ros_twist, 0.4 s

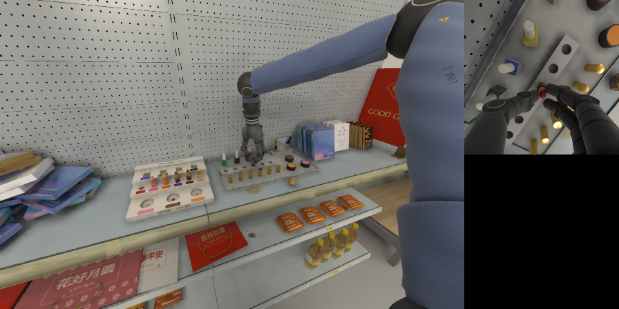R 752 -341 64, -4 -6 -100, -86 -51 7, 8, tips 0 -16 177, 15 16 178, -15 14 178. Base. Head -18 28. Camera 142 -34 450, 84 -27 -47, -31 -95 0

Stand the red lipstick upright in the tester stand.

twist: {linear: {x: 0.001, y: 0.001, z: 0.026}, angular: {x: 0.00, y: 0.00, z: 0.00}}
gripper: {position: 0.000}
thumb: {thumb_x: 0.000, thumb_y: 0.018, thumb_z: -0.008}
index: {index_x: 0.000, index_y: -0.016, index_z: -0.006}
middle: {middle_x: 0.000, middle_y: -0.014, middle_z: -0.006}
cmd_vel: {linear: {x: 0.000, y: 0.000}, angular: {z: 0.000}}
head: {pan: 0.00, tilt: 0.00}
